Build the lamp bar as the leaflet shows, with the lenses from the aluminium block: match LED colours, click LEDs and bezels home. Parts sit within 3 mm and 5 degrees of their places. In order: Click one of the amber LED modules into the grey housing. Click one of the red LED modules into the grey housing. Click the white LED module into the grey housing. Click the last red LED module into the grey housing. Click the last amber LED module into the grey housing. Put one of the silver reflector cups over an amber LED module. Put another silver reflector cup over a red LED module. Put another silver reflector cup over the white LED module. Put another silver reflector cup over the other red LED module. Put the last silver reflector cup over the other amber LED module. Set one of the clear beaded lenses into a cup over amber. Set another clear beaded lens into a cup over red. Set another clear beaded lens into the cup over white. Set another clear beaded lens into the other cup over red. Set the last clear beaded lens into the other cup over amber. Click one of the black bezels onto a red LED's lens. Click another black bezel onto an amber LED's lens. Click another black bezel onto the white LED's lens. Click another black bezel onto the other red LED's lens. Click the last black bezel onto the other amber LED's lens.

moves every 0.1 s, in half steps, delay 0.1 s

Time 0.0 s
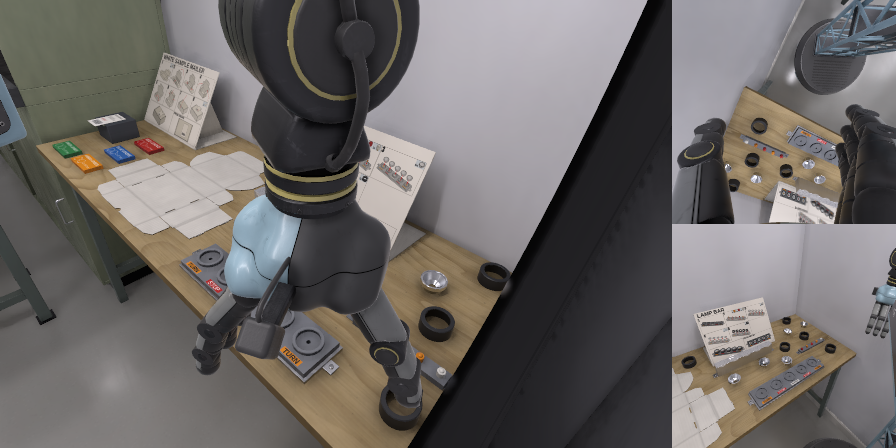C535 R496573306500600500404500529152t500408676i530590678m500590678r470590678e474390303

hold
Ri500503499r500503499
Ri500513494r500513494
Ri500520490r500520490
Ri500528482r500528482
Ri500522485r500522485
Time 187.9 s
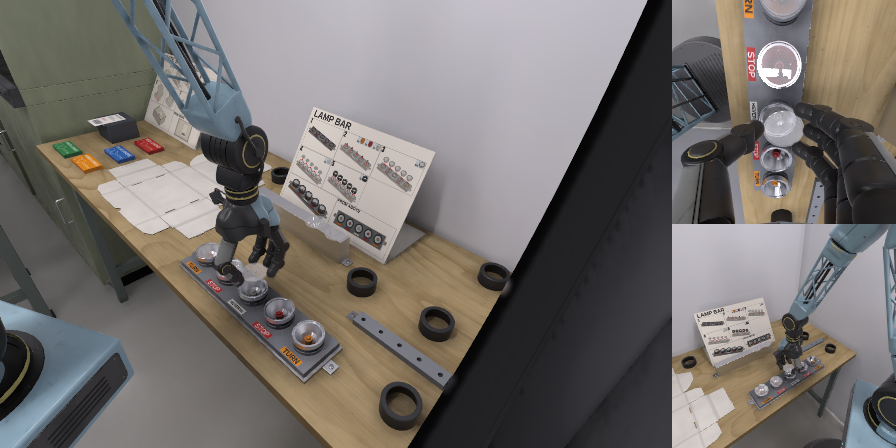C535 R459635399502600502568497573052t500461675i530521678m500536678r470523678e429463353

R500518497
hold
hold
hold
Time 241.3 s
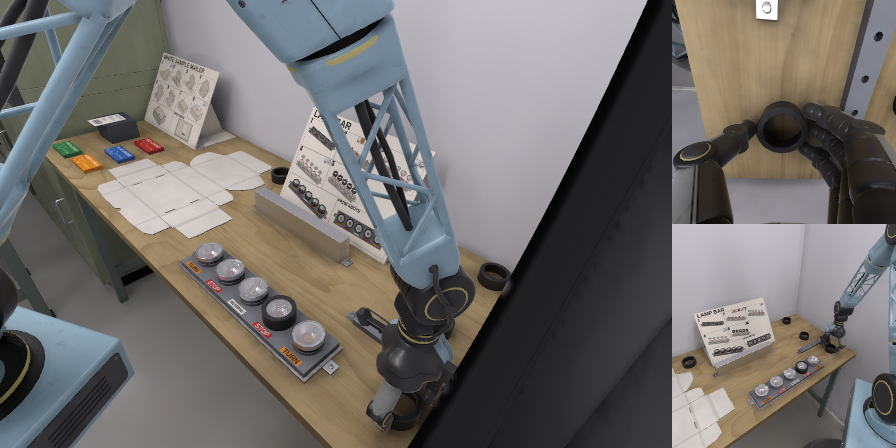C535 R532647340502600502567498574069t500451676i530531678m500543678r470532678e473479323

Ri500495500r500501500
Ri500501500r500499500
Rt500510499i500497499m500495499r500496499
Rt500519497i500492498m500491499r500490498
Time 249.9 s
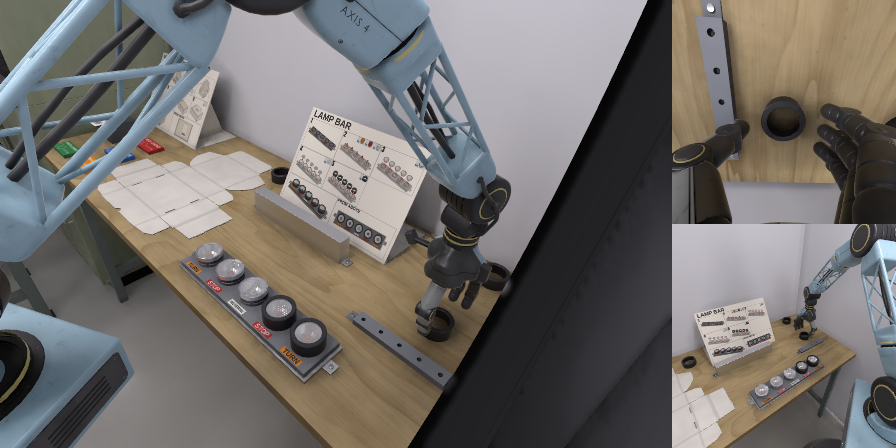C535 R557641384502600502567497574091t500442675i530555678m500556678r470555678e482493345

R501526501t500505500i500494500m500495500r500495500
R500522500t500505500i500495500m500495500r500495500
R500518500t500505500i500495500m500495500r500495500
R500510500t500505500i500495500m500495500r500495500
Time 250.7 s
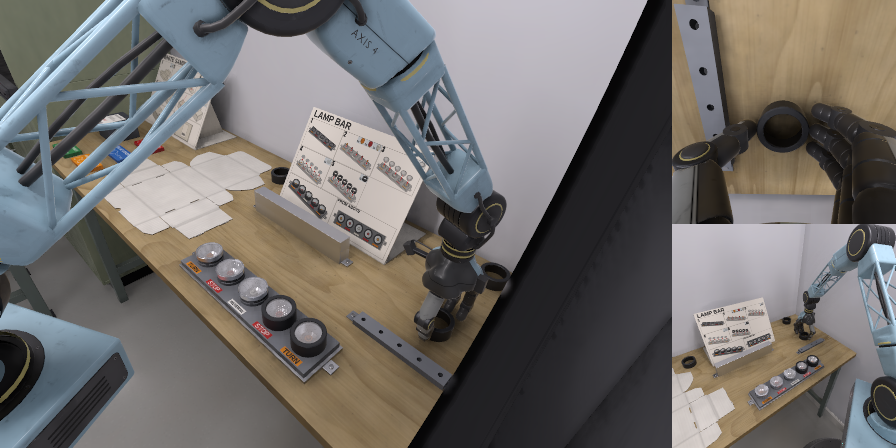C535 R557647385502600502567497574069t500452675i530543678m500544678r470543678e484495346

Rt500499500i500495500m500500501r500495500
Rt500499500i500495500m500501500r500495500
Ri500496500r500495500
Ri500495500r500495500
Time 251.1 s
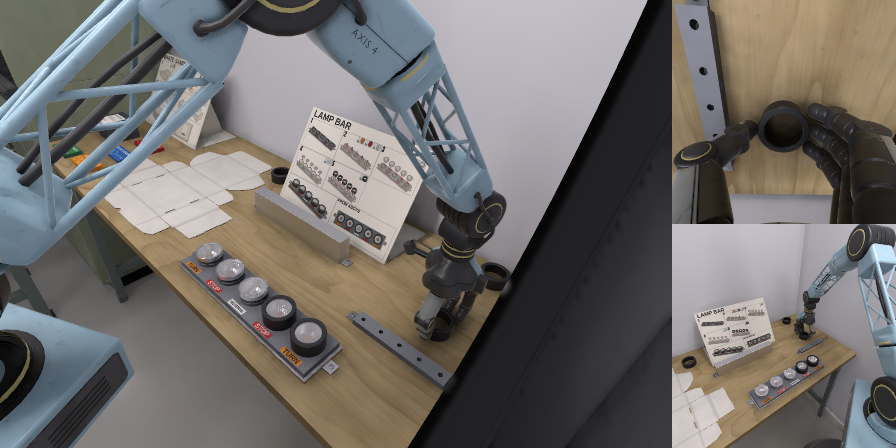C535 R557646385502600502567497574069t500452676i530537678m500545678r470538678e484495346

Ri500496500r500495500
Ri500496500r500495500
Ri500496500r500495500
Ri500496500r500495500
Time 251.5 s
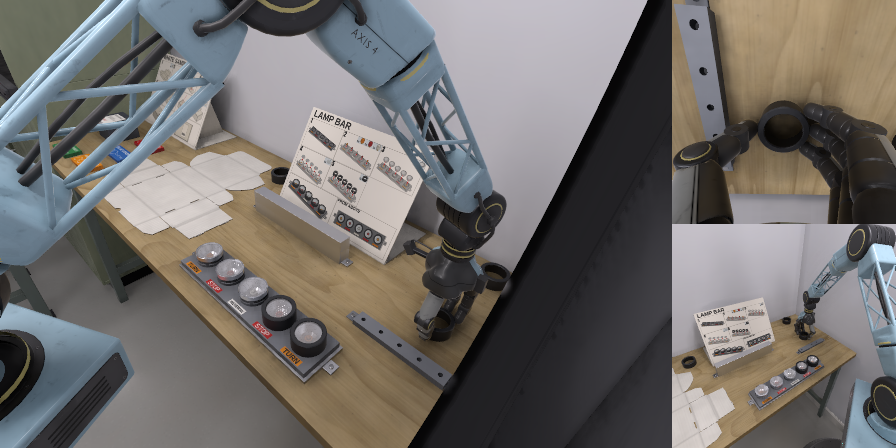C535 R557647385502600502567497574070t500452676i530533678m500545678r470533678e484495346

Ri500496500r500501500
Ri500496500r500501500
Rt500505500i500499500m500498500r500498500
Rt500514498i500495498m500493499r500492498
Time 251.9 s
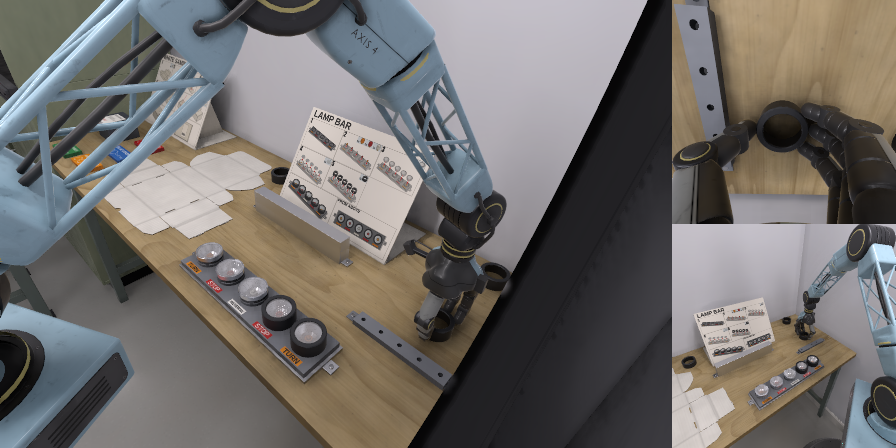C535 R557646385502600502567497574070t500451676i530530678m500545678r470532678e484495346

Rt500523496i500490497m500488498r500488497
Rt500524495i500488496m500488498r500487496
Rt500524495i500487497m500488498r500486497
Rm500487498
Rt500524495i500487497
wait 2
R500482500
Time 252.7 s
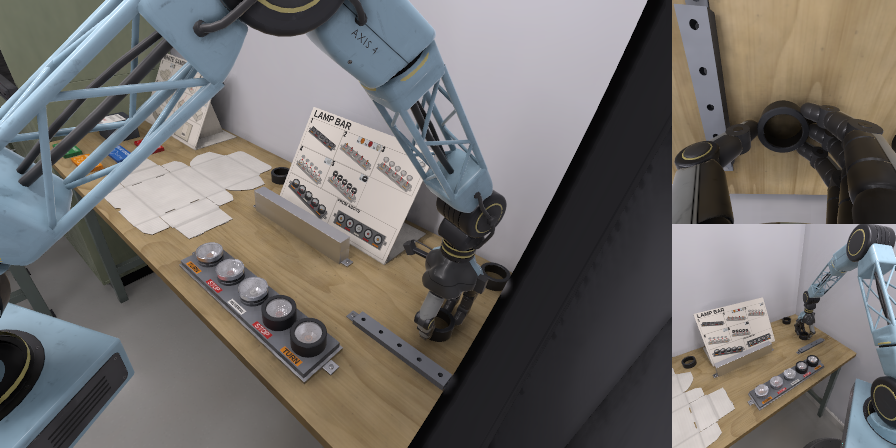C535 R557647385502600502567497574065t500454675i530530678m500542678r470530678e484495346

R494464500
R472450503
R442450508
R414458514
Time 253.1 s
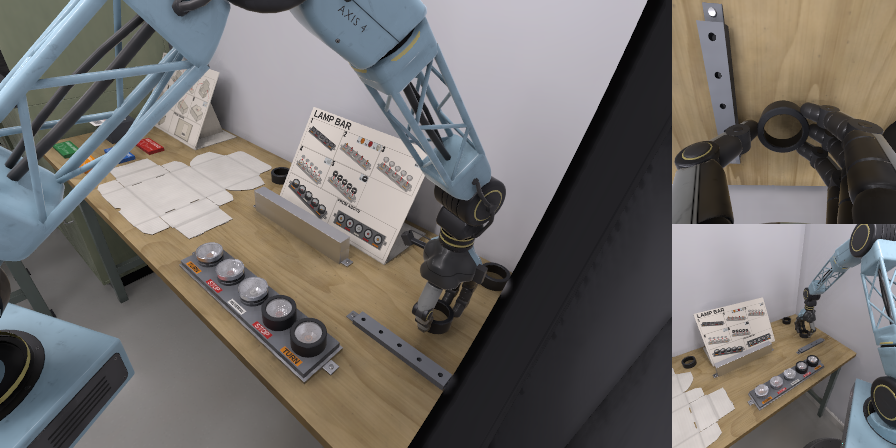C535 R550637386502600502567497574065t500454675i530530678m500542678r470530678e478488345

R396470516
R387482516
R386486517
R384486516
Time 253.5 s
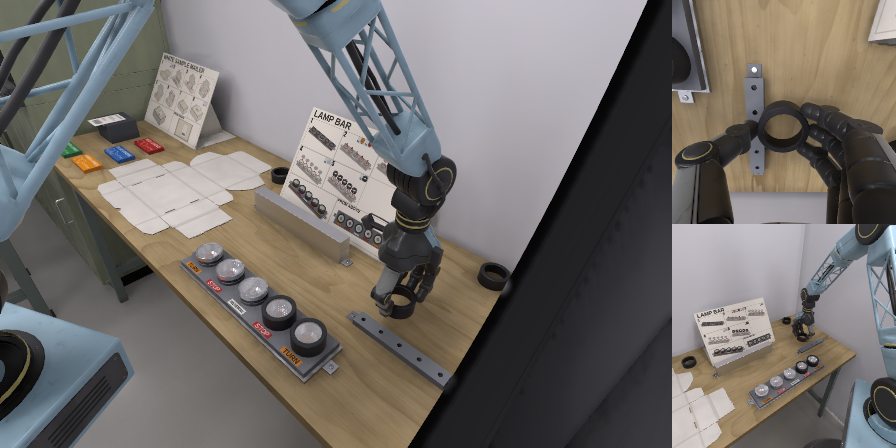C535 R530634389502600502567497574065t500454675i530530678m500542678r470530678e464478346

R383484517
R383484517
R383486517
R383486517
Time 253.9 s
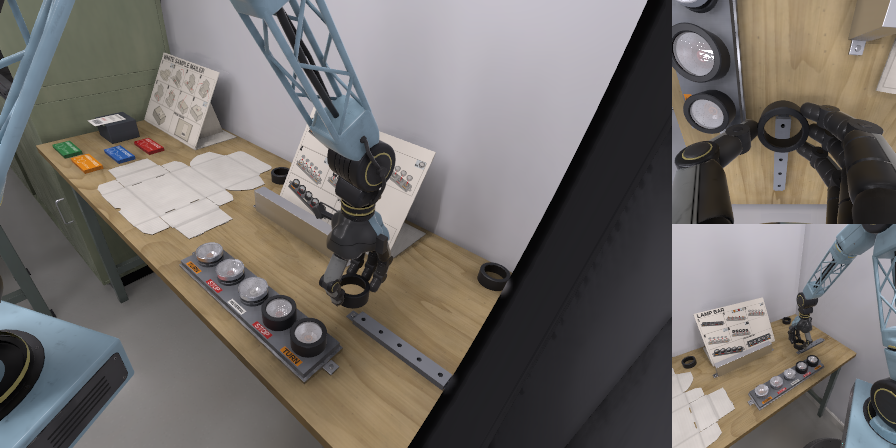C535 R506631392502600502568497574065t500454675i530530678m500542678r470530678e450469347

R383486517
R384486516e438472495
R384486516e439474494
R387488516e441476495
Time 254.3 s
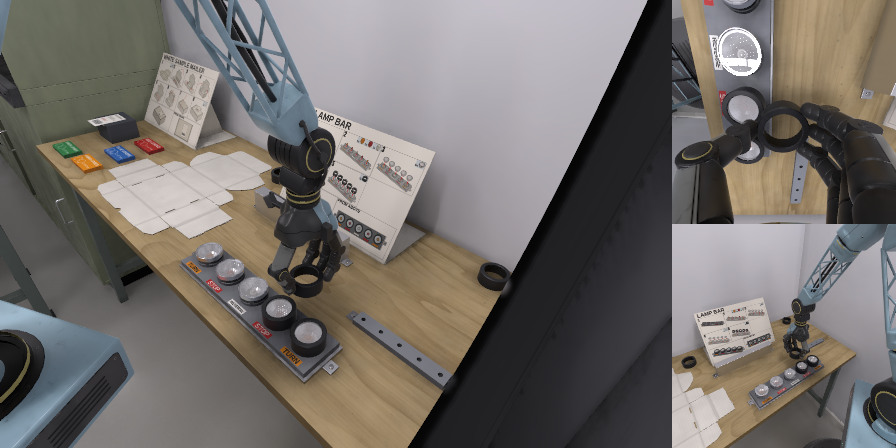C535 R483628396502600502568497574065t500454675i530530678m500542678r470530678e437463347

R389492517e445480499
R400506514e458488506
R418518513e475498515
R449528506e496506521
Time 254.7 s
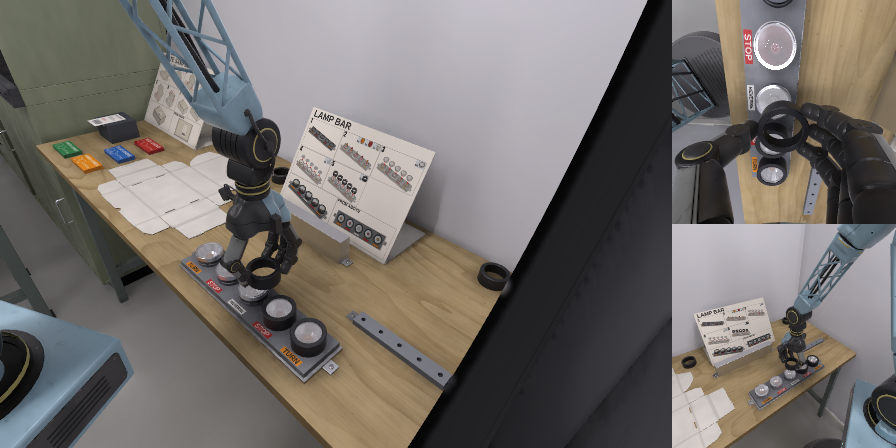C535 R462629399502600502568497574065t500454675i530530678m500542678r470530678e427461349

R477530503e512510522
R497520500
hold
hold
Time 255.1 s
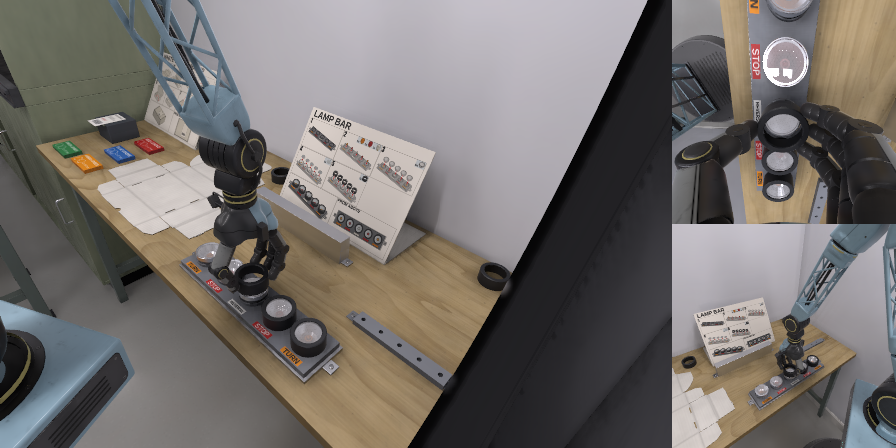C535 R460633399502600502568497574065t500454675i530530678m500542678r470530678e429462352

hold
hold
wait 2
R500504497
R501508496
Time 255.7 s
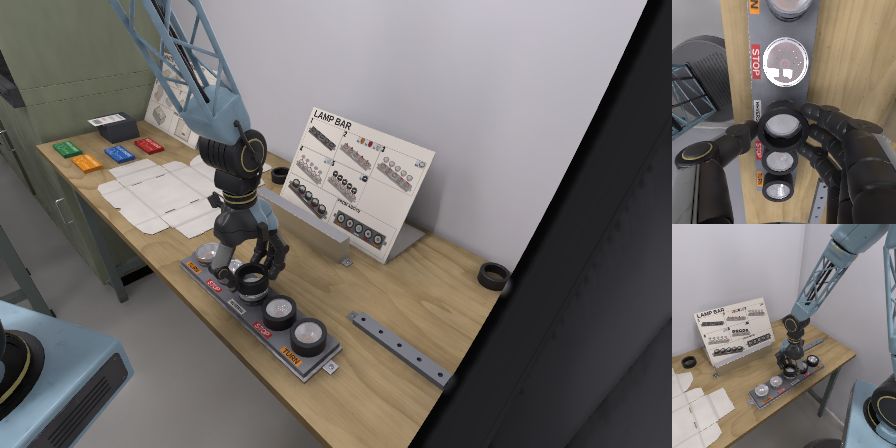C535 R460633399502600502568497574065t500454675i530530678m500542678r470530678e429462352

R500514497
R500520500
R500524500
R500526500
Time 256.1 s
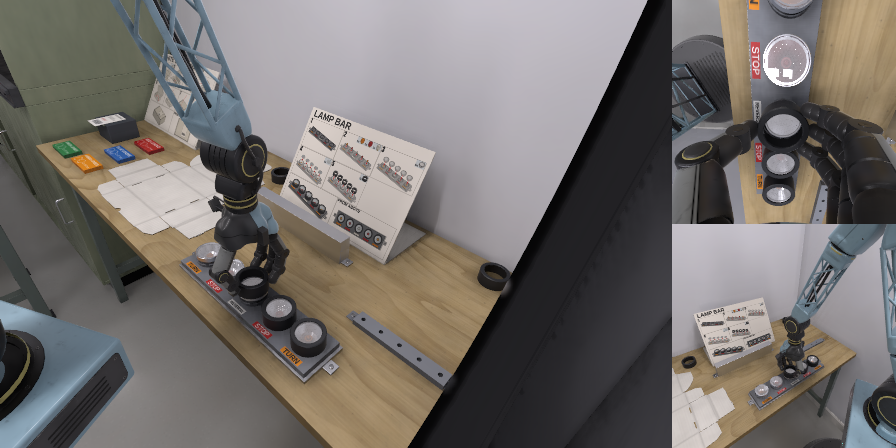C535 R460636399502600502568497574065t500454675i530530678m500542678r470530678e431464355

R499524499
R500522500
R501520499
R501520499
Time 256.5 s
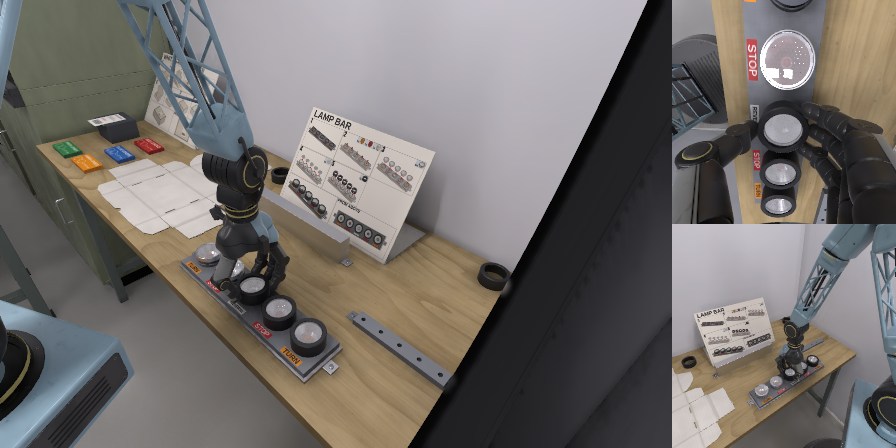C535 R460641399502600502568497574065t500454675i530530678m500542678r470530678e434466359

R500518500
R500522500
hold
hold
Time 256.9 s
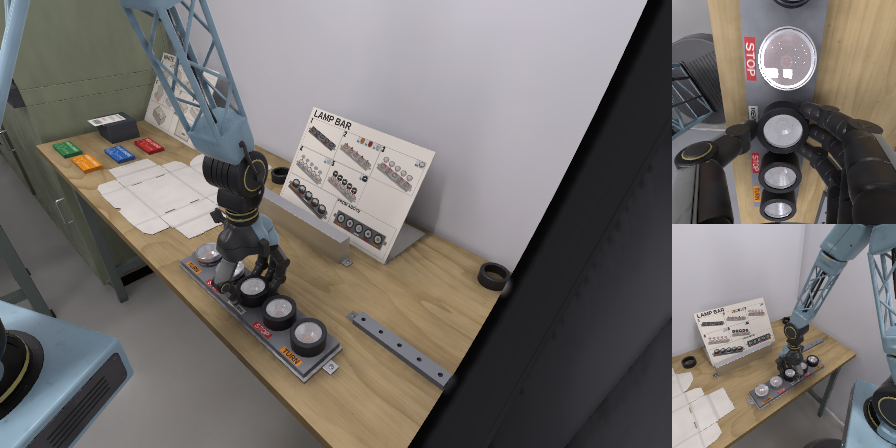C535 R460642399502600502568497574064t500454675i530529677m500542677r470529678e434467359

R500514500t500518497i500491498m500491499r500490498
R500508500t500506500i500497500m500497500r500497500
R499502499t500499500i500501500m500501500r500501500
R499498499
R499498499i500501500m500501500r500501500
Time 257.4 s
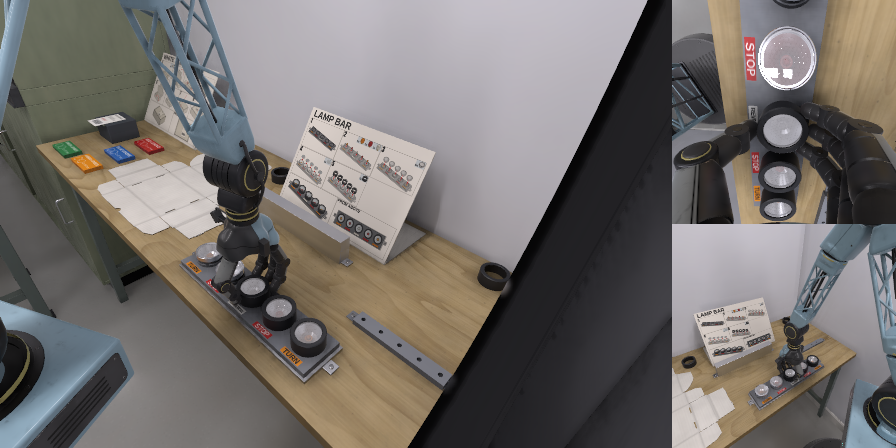C535 R460641399502600502568497574067t500453675i530531678m500543677r470531678e434466359

R500498500t500499500
R500498500t500497500i500503500m500503500r500502500
Rt500493500i500509500m500507500r500509500
Rt500490500i500519499m500510500r500518499
Rt500489500i500521500m500511500r500522499
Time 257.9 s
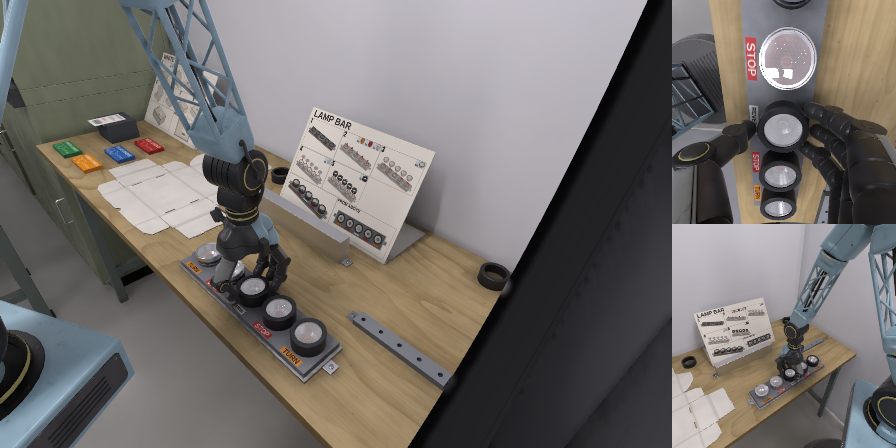C535 R460641399502600502568497574079t500447675i530539678m500550678r470539678e434466358

Rt500490500i500518500m500510500r500518499
Rt500494500i500510500m500506500r500510500
Rt500498500i500504500m500502500
R500490500m500499500
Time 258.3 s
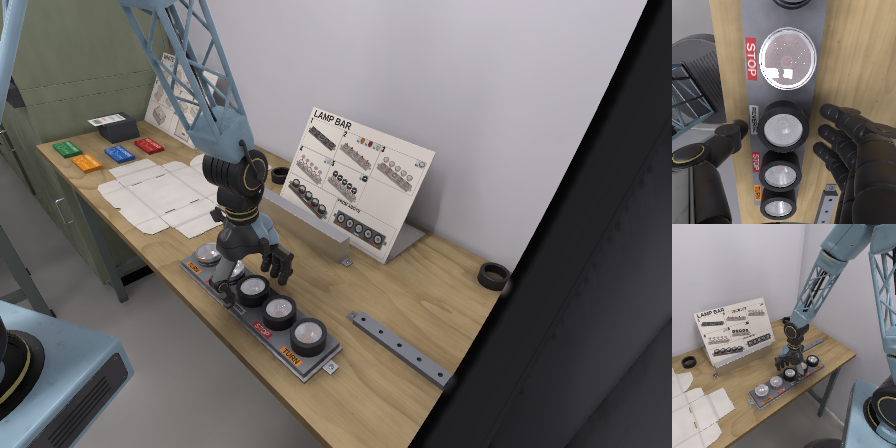C535 R460641399502600502568497574096t500439675i530556678m500558678r470556678e434466358

R500474500t500502500
R496456510
R489446528t500502500
R481452557
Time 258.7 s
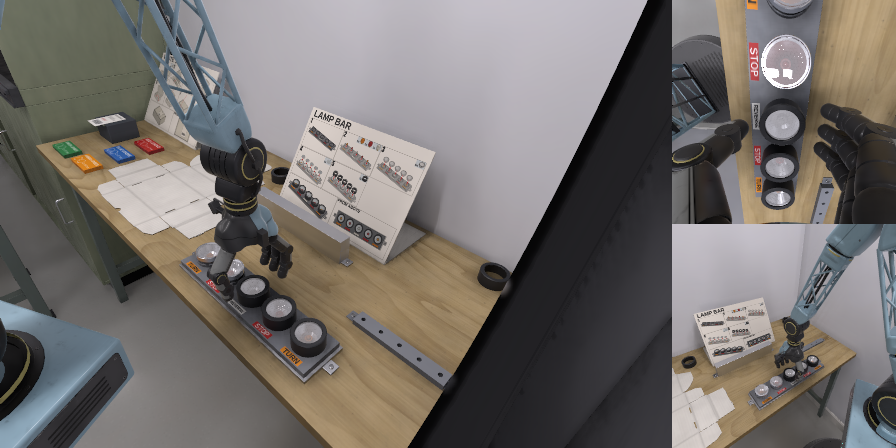C535 R459633401502600502568497574094t500440675i530556678m500557678r470556678e429463353

R471470581
R465488600
R462498608
R459500611
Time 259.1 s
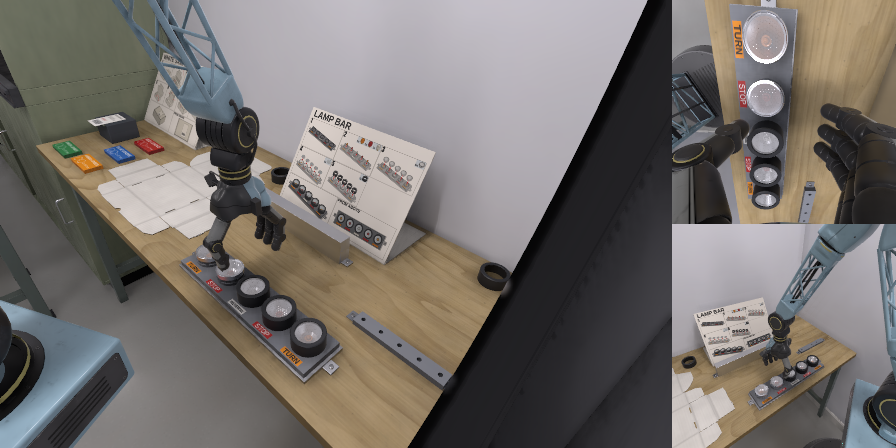C535 R452629420502600502568497574094t500440675i530556678m500557678r470556678e425464360

R458502610
R459500611e495526559
R461500609e497528558
R461500609e492532560
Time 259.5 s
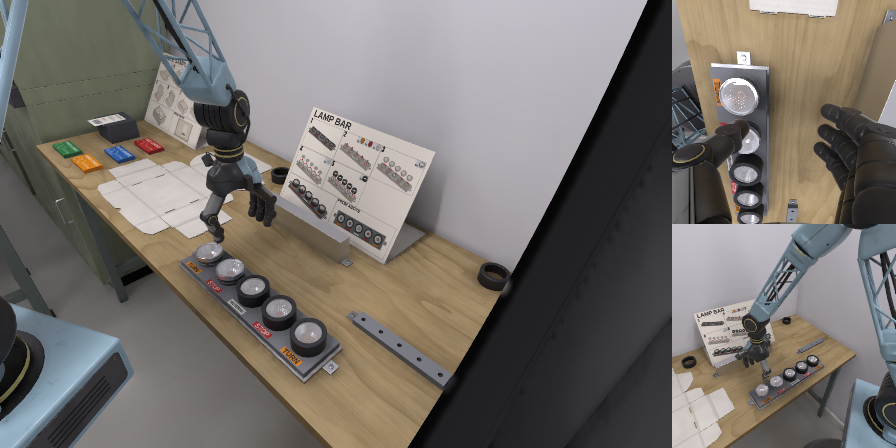C535 R444629442502600501568498574094t500440675i530556678m500557678r470556678e423469373

R461502609e488534561
R459500611e487536560
R462500611e487538560
R462500611e485542561
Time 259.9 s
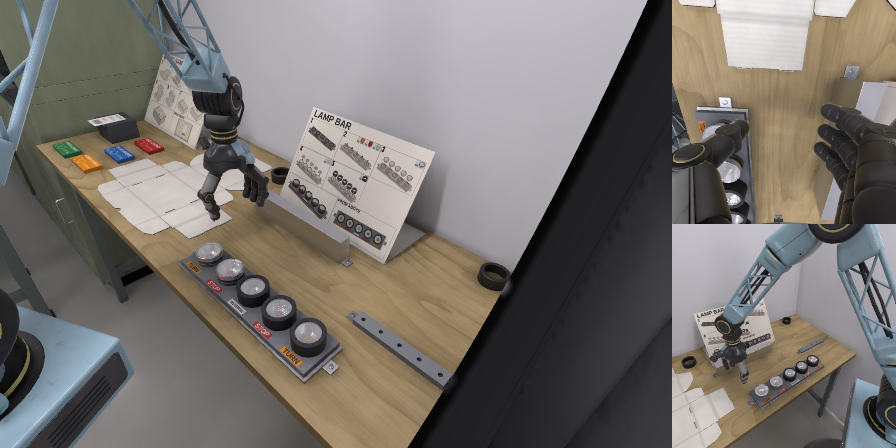C535 R435629468502600501568498574094t500440675i530556678m500557678r470556678e421477385

R462502611e487544562
R469502612e490548562
R479502613e492554562
R492502615e497562564
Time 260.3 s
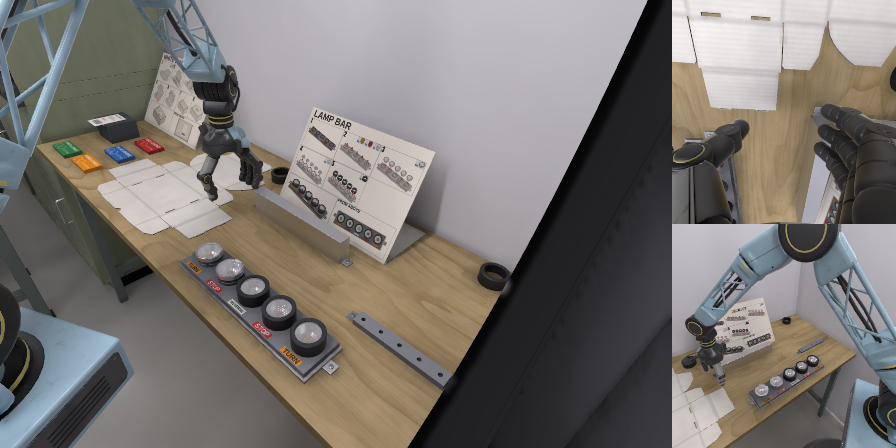C535 R430629488502600501568498574094t500440675i530556678m500557678r470556678e418487399

R505504616e502568564
R523506614e511574563
R540508608e519580561
R554508602e526584556
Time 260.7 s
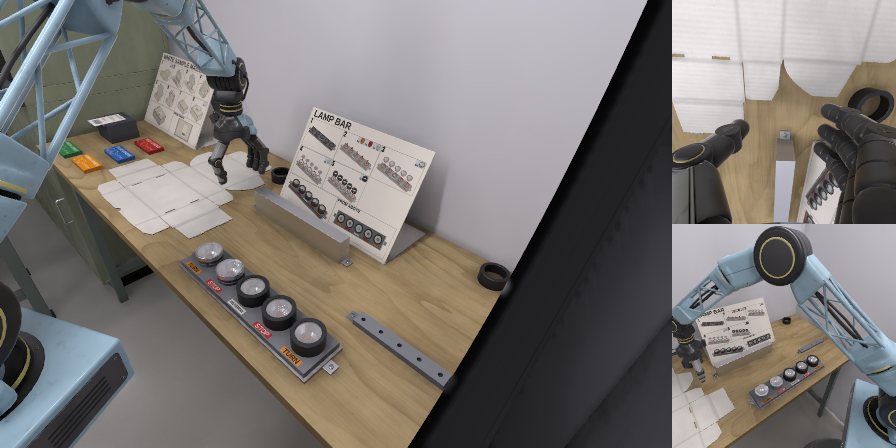C535 R434630511501600501567498574094t500440675i530556678m500557678r470556678e420502412

R568508597
R576508588
R578512581
R569516575
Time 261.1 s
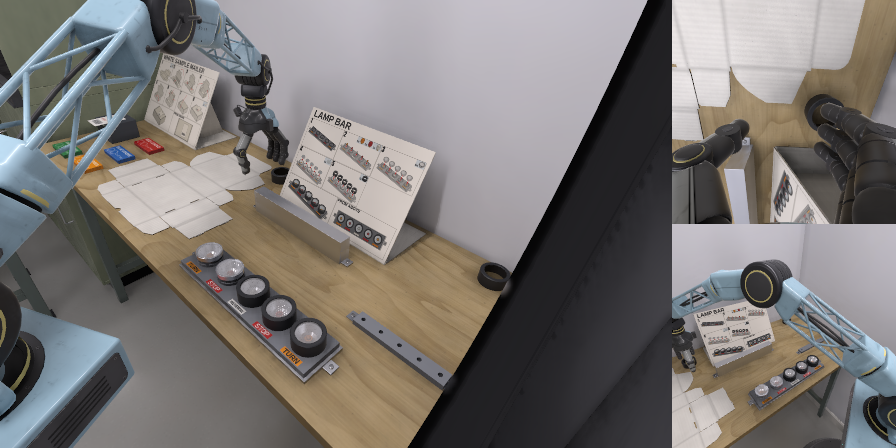C535 R448632529501600501567498574094t500440675i530556678m500557678r470556678e427522422

R560526567
R547534552
R529536528
R510528510
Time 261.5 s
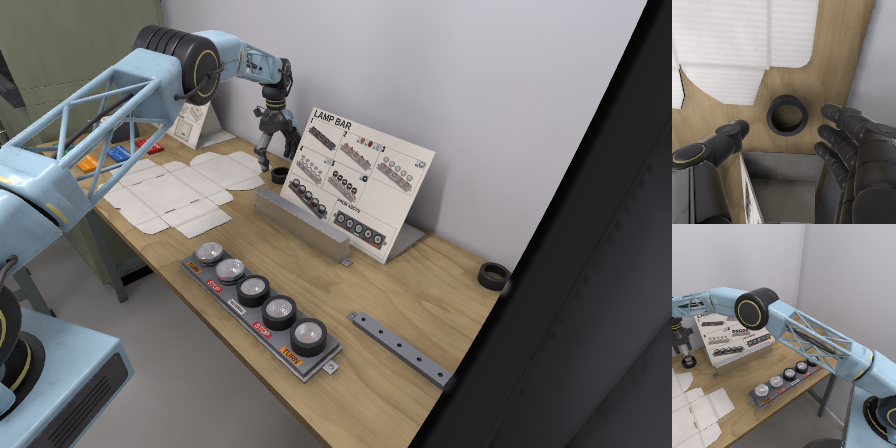C535 R457638540501600501567498574094t500440675i530556678m500557678r470556678e430543429

R501514501
hold
hold
hold
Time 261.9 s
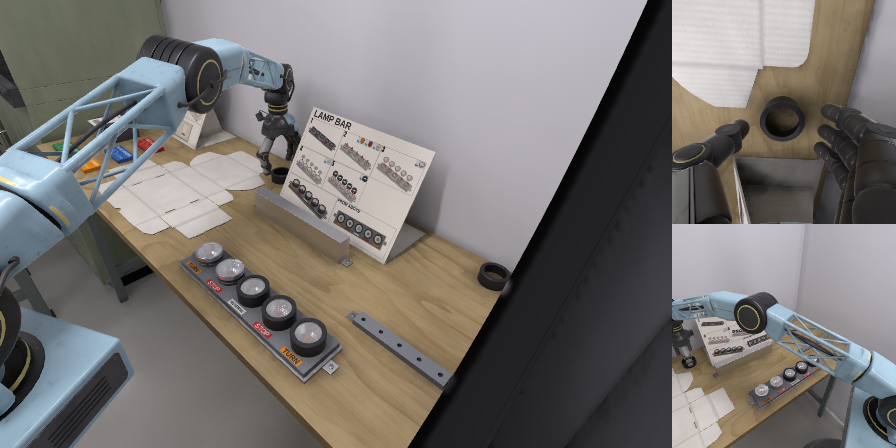C535 R458640540502600502567497574094t500440675i530556678m500557678r470556678e430544430

hold
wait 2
R500508500t500503500i500496500m500496500r500496500
R501518499t500505500i500495500m500494500r500494500
R500526497i500495500
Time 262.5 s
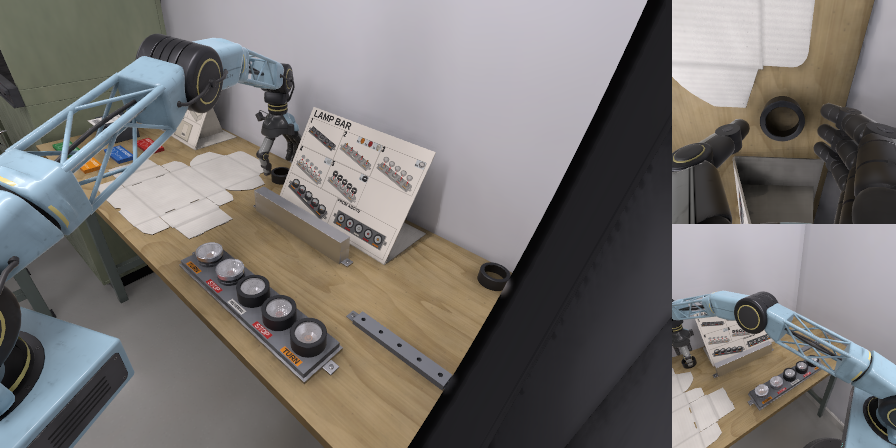C535 R458641540502600502567497574091t500441675i530555678m500556678r470555678e430544430

R500528500t500505500i500495500m500494500r500495500
R500524500t500505500i500495500m500495500r500495500
R500520500t500505500i500495500m500495500r500495500
Rt500505500i500495500m500495500r500495500
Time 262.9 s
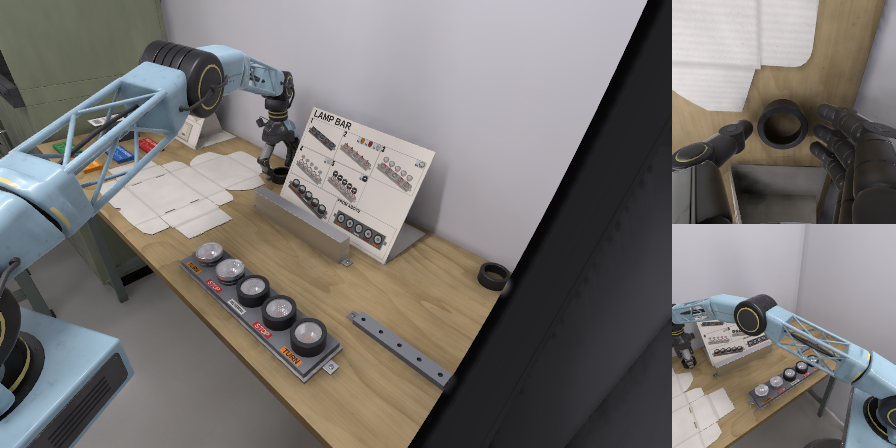C535 R458646540502600502567497574079t500447675i530549678m500549678r470549678e430547430

Rt500505500i500495500m500495500r500495500
Rt500505500i500495500m500495500r500495500
R500500500t500505500i500495500m500495500r500495500
Rt500505500i500495500m500495500r500495500
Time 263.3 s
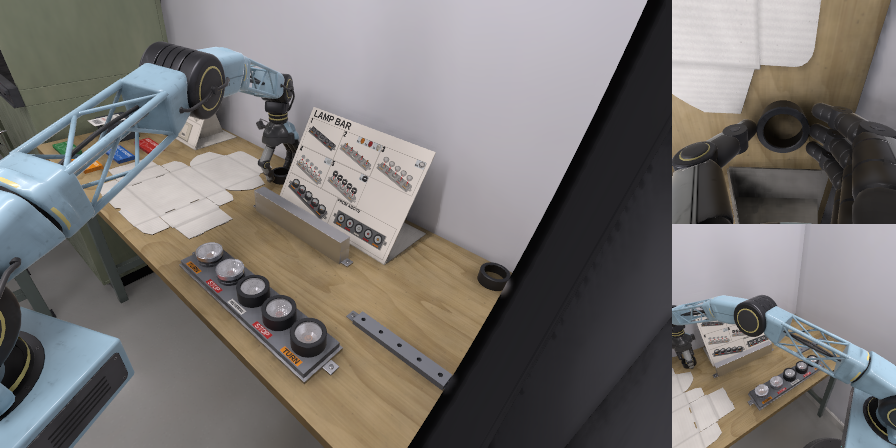C535 R458647540502600502567497574069t500452675i530544678m500544678r470543678e430547430

Rt500500501i500495500m500500501r500495500
Rt500499500i500495500r500495500
Ri500495500r500495500
Ri500495500r500495500
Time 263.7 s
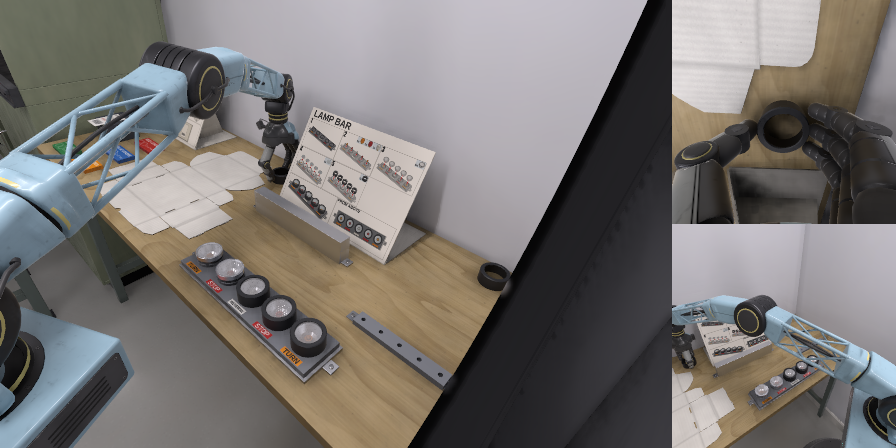C535 R458647540502600502567497574068t500452676i530538678m500544678r470538678e430547430

Ri500495500r500495500
Ri500495500r500495500
Ri500495500r500495500
Ri500495500r500496500
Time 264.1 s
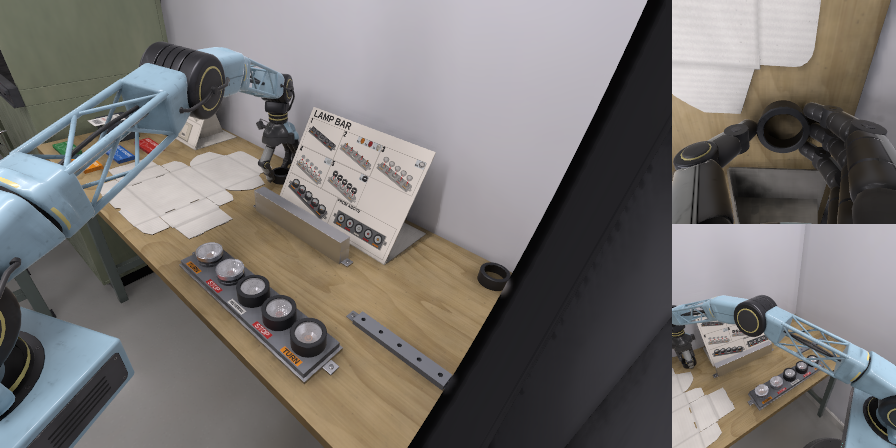C535 R458647540502600502567497574069t500452676i530532678m500544679r470532678e430547430

Ri500495500r500496500
Ri500501500r500495500
Ri500501500
Rt500509499i500496499m500495499r500497499
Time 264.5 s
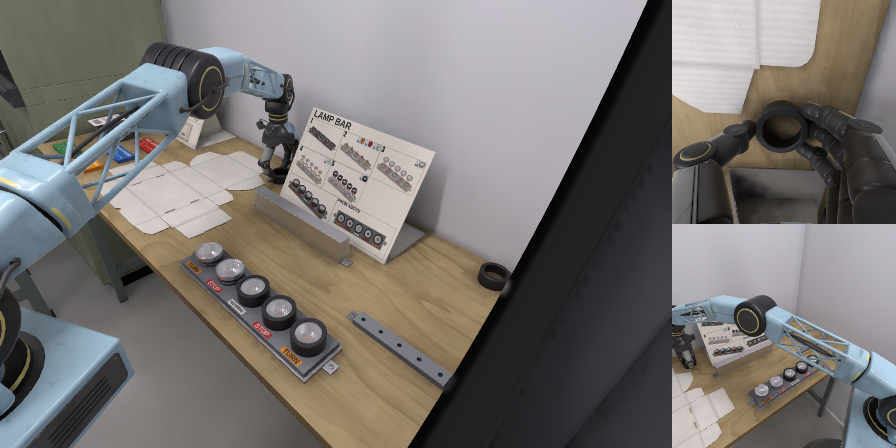C535 R458647540502600502567497574069t500451676i530531678m500543679r470528678e430547430

Rt500518497i500490498m500490498r500493498
Rt500526495i500487496m500487497r500489496
Ri500488497
Rt500524495i500487497m500487498r500487496
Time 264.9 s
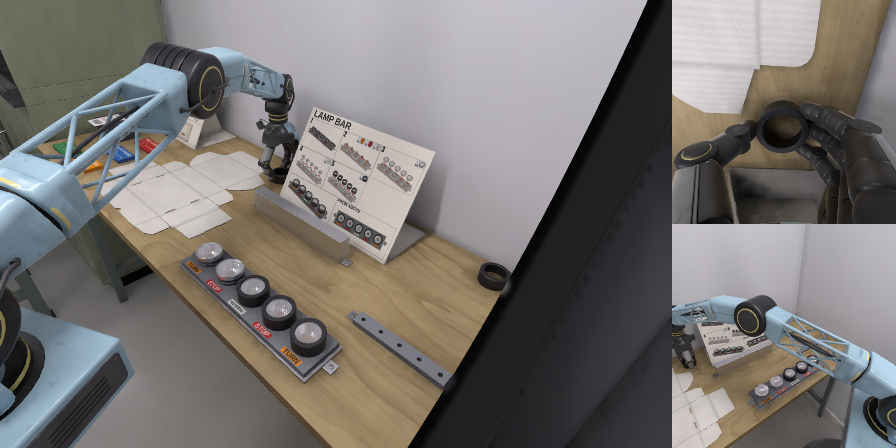C535 R458647540502600502567497574063t500454675i530529678m500541678r470528678e430547430

Rt500524495i500487497
hold
hold
R500482500
R497462497
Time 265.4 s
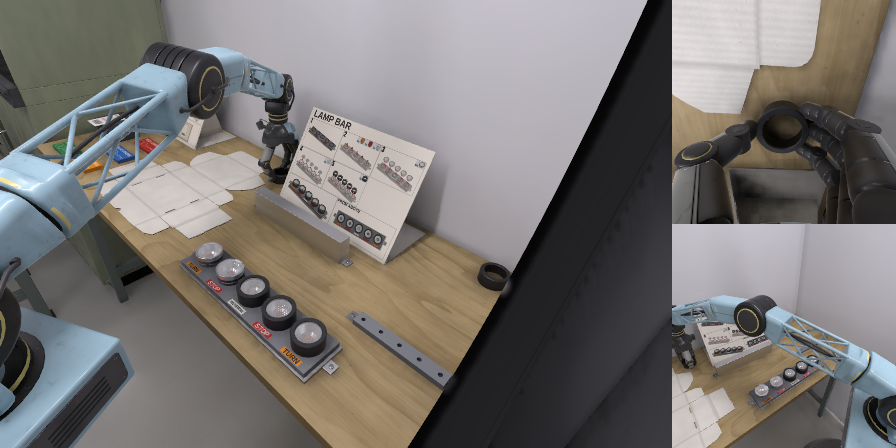C535 R458646540502600502567497574063t500454675i530528678m500541678r470528678e430546430

R483444480
R464442460
R445450441
R437462430
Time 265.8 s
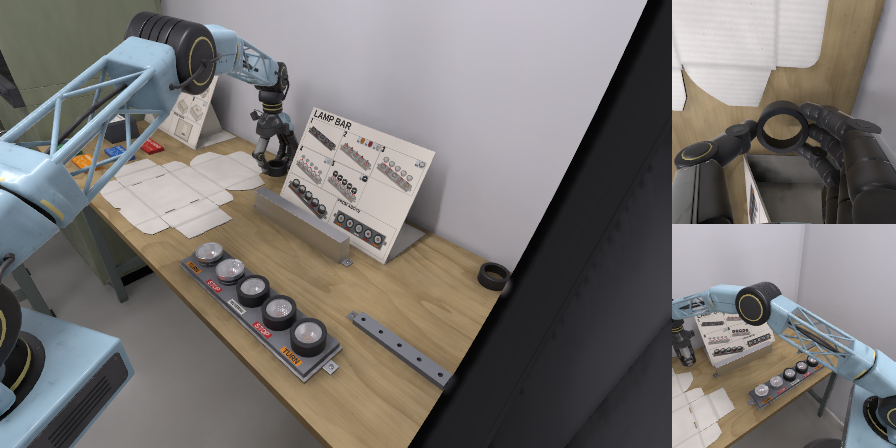C535 R451635533502600503567497574063t500454675i530528678m500541678r470528678e427528425

R431470422
R427472415
R428472408e474402444
R435476403e477408441
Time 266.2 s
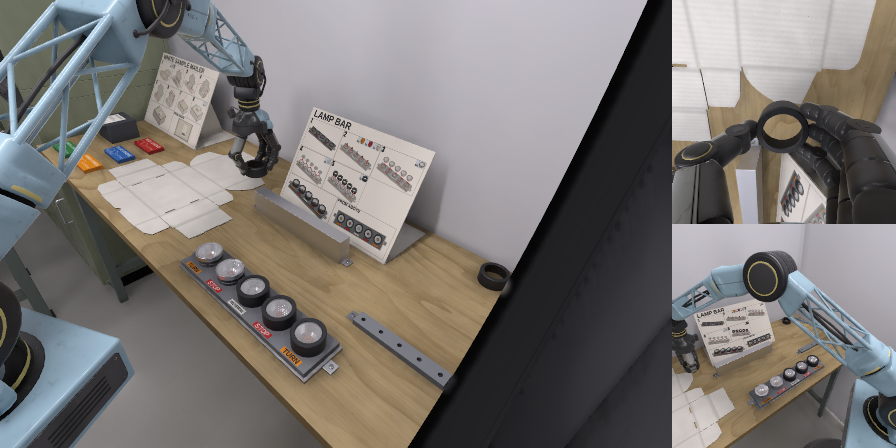C535 R437630516502600503567496574063t500454675i530528678m500541678r470528678e421506414

R446480398e479414438
R453482390e478420437
R464486387e483426434
R476488384e486432434
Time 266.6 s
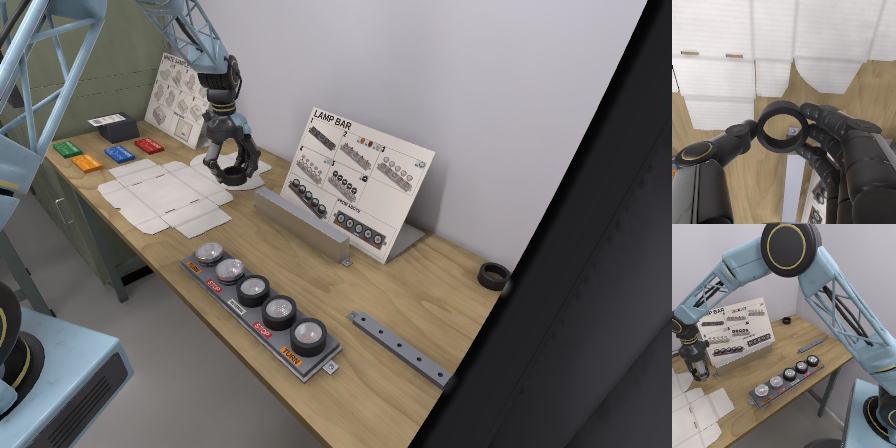C535 R427627495502600503567496574063t500454675i530528678m500541678r470528678e417489400

R486490383e492438434
R494494383e495444434
R501496381e498448434
R507498381e500454434
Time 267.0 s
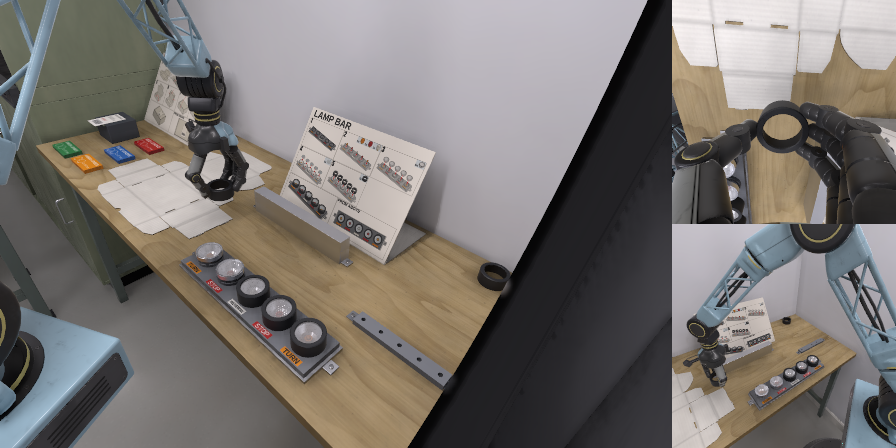C535 R425626471502600503567496574063t500454675i530528678m500541678r470528678e415476386

R510498381497500500500
R511500382
R510500384
R510504387
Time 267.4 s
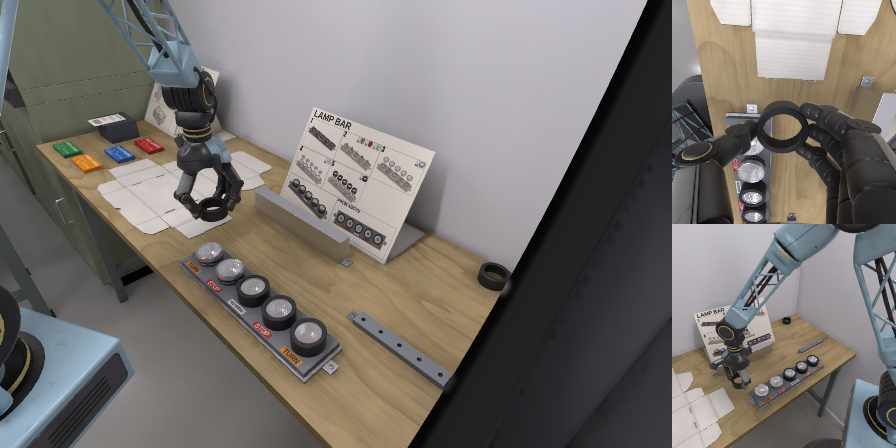C535 R427626447502600503567497574063t500454675i530528678m500541678r470528678e414467372

R507512398
R506524414
R503532445
R502534475
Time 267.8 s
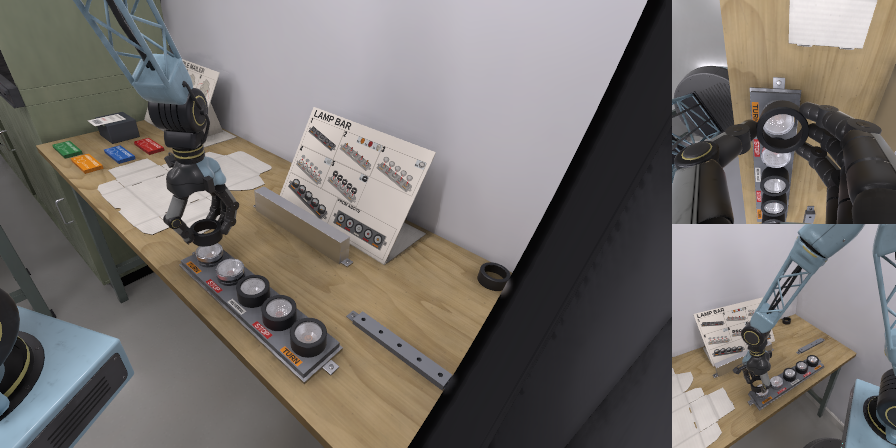C535 R428630429502600503568497574063t500454675i530528678m500541678r470528678e414464366

R500524494
hold
R500500500
hold
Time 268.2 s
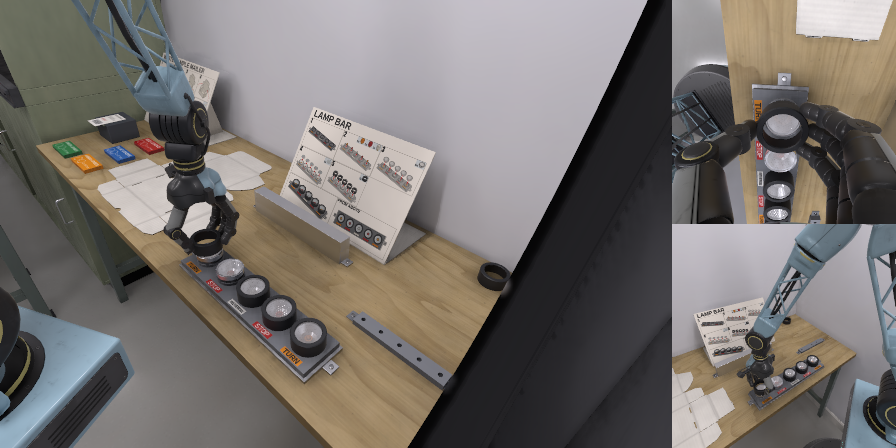C535 R428633428502600502568497574063t500454675i530528678m500541678r470528678e415465368

hold
hold
hold
R501504501
R501508501
